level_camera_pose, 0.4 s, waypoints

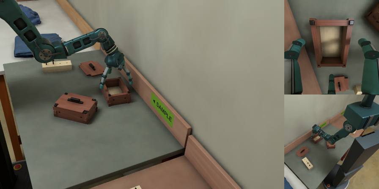R -87 773 1243, 0 100 0, -99 0 16, 148, tips 0 -86 152, 75 43 152, -74 43 152. Base. Camera 860, 4 56 82, 100 -7 0
R478693561500600500401500516148t500500500i500500500m500500500 B500500500

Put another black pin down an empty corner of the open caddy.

R476693562500600500401500515136t500511501i490494501m510494501
